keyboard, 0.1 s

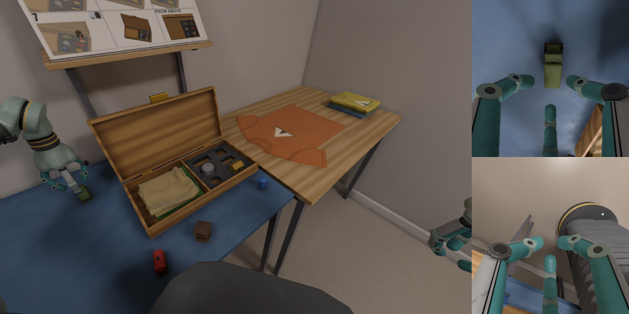R 409 365 155, 0 100 0, -70 0 -71, 23, tips 0 -20 147, 17 9 146, -17 9 146. L -512 455 402, 0 100 -7, 23 6 97, 49, tips 0 33 146, 28 -16 146, -28 -16 146. Base. Head 15 40. Camera 526, 0 64 77, 100 0 0

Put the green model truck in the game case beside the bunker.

-
